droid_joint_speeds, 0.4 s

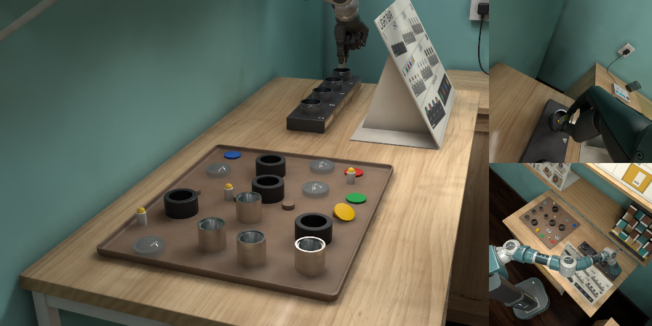R joints 87 137 -115 51 73 -66 96, -285 -757 95, 7 -4 -100, -99 -16 -6, 4, tips 16 33 124, 16 58 125, 6 45 62, -10 43 55, -22 42 51. Torso joints 777. Base. Camera 1167 64 494, -71 -58 -39, -62 78 -3

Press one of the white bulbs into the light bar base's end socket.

[0.10, -0.04, -0.09, -0.05, -0.06, 0.06, 0.05, 1.00, 0.000, 0.000, 0.000, 0.000, 0.000, 0.000, 0.000, 0.000, 0.000, 0.000, 0.000, 0.000, 0.000, 0.000, 0.000, 0.000, 0.000, 0.000, 0.000]
